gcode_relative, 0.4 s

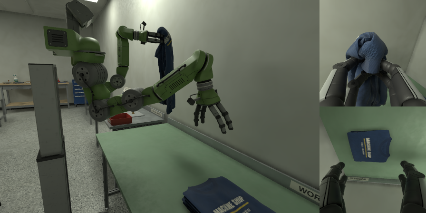R 484 -574 1221, 23 -13 -97, 1 99 -13, 126, tips 18 -74 147, 18 74 147, -18 74 147, -18 -74 147. L 553 -8 1630, 91 -41 -9, -42 -91 0, 4, tips 19 0 146, 18 -20 145, -18 -1 146, -18 7 146. Base. Camera -14 -1036 1435, 47 85 -22, 88 -48 3

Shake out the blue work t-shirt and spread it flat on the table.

T2 G91 G1 X-6.6 Y0.0 Z-48.9 A1.7 B3.4 C0.1 S0.0
